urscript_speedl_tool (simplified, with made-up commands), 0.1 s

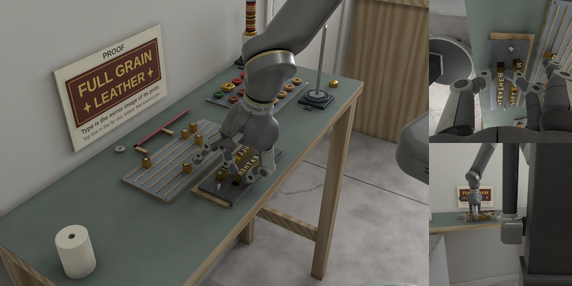R 40 588 738, -17 98 11, -79 -20 57, 11, tips 0 -19 175, 30 95 176, 0 15 178, -30 94 176. Base. Camera 631, -2 57 82, 100 3 0

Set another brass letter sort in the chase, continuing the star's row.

speedl(in_tool([-0.010, 0.011, 0.016, 0.20, 0.00, 0.01]), a=5)
rq_move(255)
set_thumb([0.000, 0.000, 0.000])
set_index([0.000, 0.000, 0.000])
set_middle([0.000, 0.000, 0.000])
set_ring([0.000, 0.000, 0.000])
set_base([0.000, 0.000, 0.00])
